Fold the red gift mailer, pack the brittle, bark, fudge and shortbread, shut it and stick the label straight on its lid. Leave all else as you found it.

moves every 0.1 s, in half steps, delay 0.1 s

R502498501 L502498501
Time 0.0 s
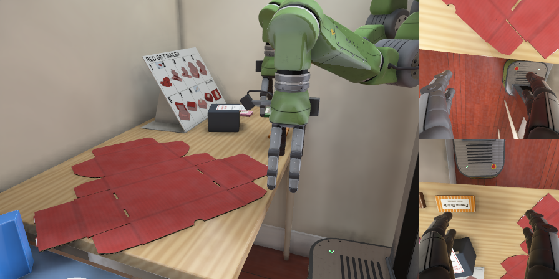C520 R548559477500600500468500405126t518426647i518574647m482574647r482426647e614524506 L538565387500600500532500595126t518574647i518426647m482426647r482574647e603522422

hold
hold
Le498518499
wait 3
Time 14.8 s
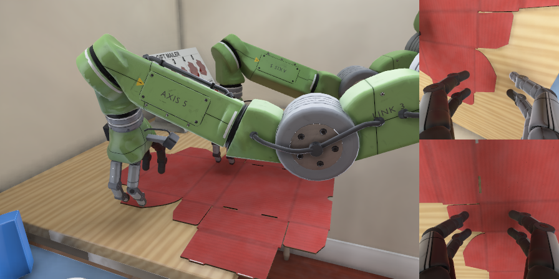C520 R514580441501600500461501408070t518457647i518543647m482543647r482457647e589537430 L465573390507593535467535412070t519543646i518457647m482457647r482542647e537535347

L463488511512510486500
hold
hold
L503502501499500503500
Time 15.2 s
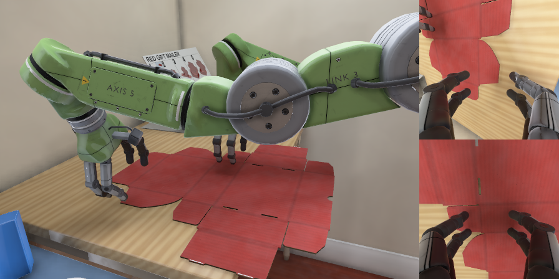C520 R515579441500600500461500408070t518457647i518543647m482543647r482457647e589537429 L458570392518590541465544417070t519543646i518457647m482457647r482542647e521523348

hold
hold
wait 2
R504498500 L504496500
hold
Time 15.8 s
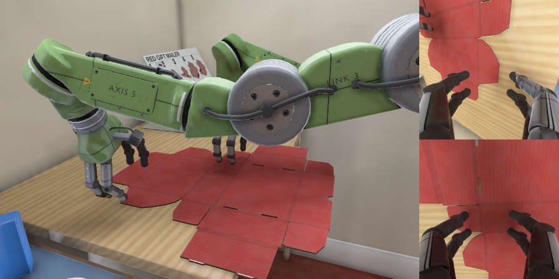C520 R514579441500600500461500408070t518457647i518543647m482543647r482457647e589537430 L458571392517590540465544417070t519543646i518457647m482457647r482542647e522523349

L504496500
hold
hold
hold
B495500500
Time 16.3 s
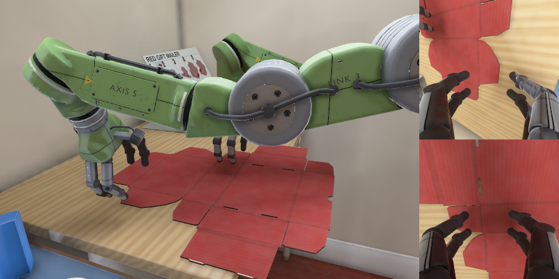C520 R515579441500600500461500408070t518457647i518543647m482543647r482457647e589537429 L458571392517590540465544417070t519543646i518457647m482457647r482542647e522523349

B482500501
B466500501
B454499501
B448499502
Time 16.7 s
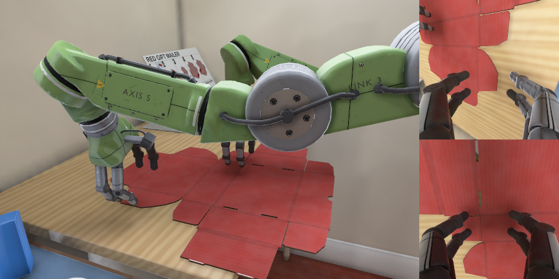C520 R523580437500600500461500408070t518457647i518543647m482543647r482457647e596537426 L466571389518590540465544417070t519543646i518457647m482457647r482542647e529523346

R508494499500500500500 B450500502
B459500501
B473500501
hold
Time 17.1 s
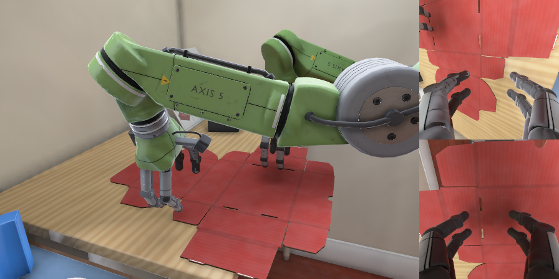C520 R543578428499600500461500408070t518457647i518543647m482543647r482457647e614537419 L487569379516590541465544417070t519543646i518457647m482457647r482542647e548523337

hold
hold
hold
hold
